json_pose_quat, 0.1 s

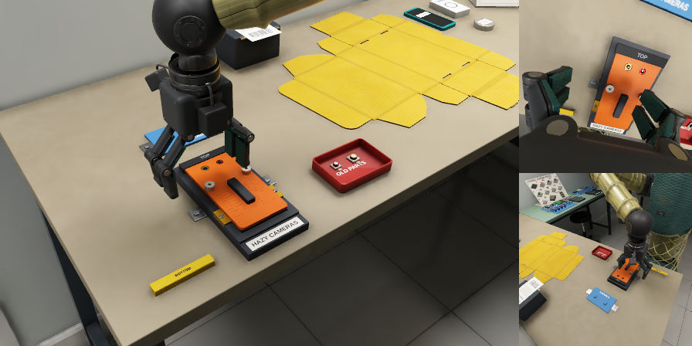R 739 123 65, 0 0 -100, 13 -99 0, 105. Base. Camera 205 328 536, 67 -37 -64, -48 -88 1
{"arm": {"position": [0.739, 0.123, 0.065], "rotation": [0.001, 0.998, 0.063, -0.001], "gripper": 0.105}, "base": [0.000, 0.000, 0.000]}

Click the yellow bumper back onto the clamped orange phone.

{"arm": {"position": [0.697, 0.149, 0.064], "rotation": [0.001, 0.998, 0.064, -0.002]}, "base": [0.000, 0.000, -0.001]}
